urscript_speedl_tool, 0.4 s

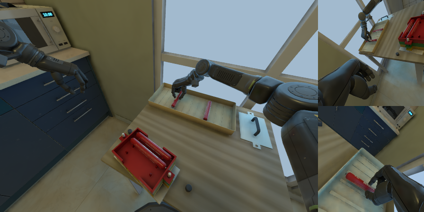R 113 427 513, 0 100 1, -90 0 44, 6, tips 15 31 124, 15 61 126, 7 44 66, -10 40 58, -21 40 53. L -330 280 372, 0 100 -1, -91 0 -42, 18, tips 15 -30 125, 21 -63 126, 4 -63 125, -13 -63 122, -28 -65 109. Base. Head -3 35. Camera 1271, 1 70 71, 100 -1 0

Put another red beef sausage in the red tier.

speedl(in_tool([0.156, -0.003, -0.117, 0.06, -0.07, -0.55]), a=5) # right
rq_move(255) # right
set_thumb([0.000, -0.011, 0.005]) # right
set_index([-0.003, 0.012, 0.004]) # right
set_middle([0.000, 0.003, -0.004]) # right
set_ring([-0.002, 0.002, -0.001]) # right
set_little([-0.001, 0.002, -0.003]) # right
speedl(in_tool([0.001, 0.000, -0.001, 0.00, 0.00, 0.00]), a=5) # left
rq_move(209) # left
set_thumb([0.000, 0.000, 0.000]) # left
set_index([0.000, 0.000, 0.000]) # left
set_middle([0.000, 0.000, 0.000]) # left
set_ring([0.000, 0.000, 0.000]) # left
set_little([0.000, 0.000, 0.000]) # left
set_base([0.000, 0.000, 0.000])
set_head([0.00, 0.00])
